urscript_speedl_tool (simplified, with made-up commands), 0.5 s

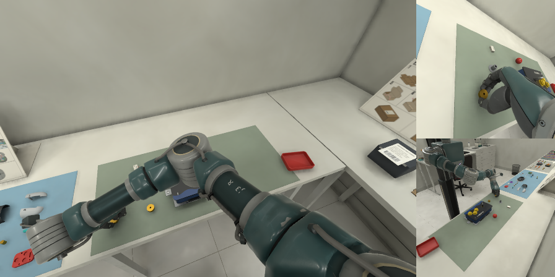R -303 593 214, 1 100 0, 21 0 98, 17, tips 14 30 124, 23 62 125, 6 62 125, -10 43 56, -22 42 51. Base. Head -20 46. Camera 607, 0 72 70, 100 0 0

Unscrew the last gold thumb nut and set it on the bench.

speedl(in_tool([0.000, 0.000, 0.000, 0.00, 0.00, 0.00]), a=5)
rq_move(201)
set_thumb([-0.004, -0.037, 0.011])
set_index([0.003, 0.025, 0.008])
set_middle([0.001, 0.020, 0.007])
set_ring([0.000, 0.000, 0.000])
set_little([0.000, 0.000, 0.000])
set_base([0.000, 0.000, 0.000])
set_head([0.00, 0.00])
